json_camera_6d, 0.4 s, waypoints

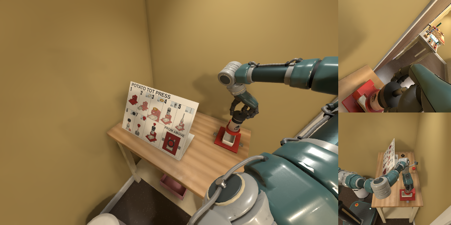R 344 7 568, 1 77 64, 96 16 -21, 53, tips 13 11 124, 24 78 125, 7 81 126, -10 43 56, -22 42 51. Base. Camera 563, 0 -77 -64
{"arm": {"position": [0.344, 0.007, 0.568], "rotation": [0.262, -0.623, 0.737, 0.965, 0.160, -0.208], "gripper": 0.053, "thumb": [0.013, 0.011, 0.124], "index": [0.024, 0.078, 0.125], "middle": [0.007, 0.081, 0.126], "ring": [-0.010, 0.043, 0.056], "little": [-0.022, 0.042, 0.051]}, "base": [0.000, 0.000, 0.000]}

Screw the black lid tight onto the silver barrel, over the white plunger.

{"arm": {"position": [0.343, 0.008, 0.568], "rotation": [0.275, -0.618, 0.736, 0.961, 0.165, -0.220], "gripper": 0.064, "thumb": [0.015, 0.004, 0.124], "index": [0.024, 0.087, 0.125], "middle": [0.006, 0.088, 0.126], "ring": [-0.010, 0.042, 0.058], "little": [-0.022, 0.041, 0.053]}, "base": [0.000, 0.000, 0.000]}
